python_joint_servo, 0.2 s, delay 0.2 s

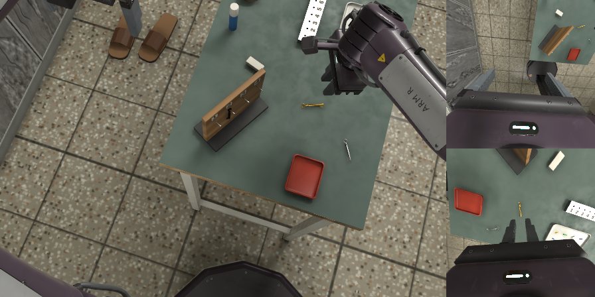R joints 101 -16 -141 42 -49 50 -129, 612 49 115, -4 10 -99, 93 38 0, 20. L joints -15 144 15 88 -84 52 106, 457 412 411, 0 0 -100, 0 -100 0, 110. Torso joints 786. Camera 192 151 925, 26 7 -96, 31 -95 2
right.servo_j([1.762, -0.283, -2.466, 0.726, -0.848, 0.868, -2.259])
right.gripper.move(0.020)
left.servo_j([-0.259, 2.521, 0.269, 1.528, -1.464, 0.909, 1.848])
left.gripper.move(0.110)
torso.move(0.786)

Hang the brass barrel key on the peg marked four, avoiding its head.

right.servo_j([1.755, -0.285, -2.442, 0.705, -0.893, 0.860, -2.297])
left.servo_j([-0.261, 2.533, 0.263, 1.514, -1.467, 0.922, 1.835])
torso.move(0.758)
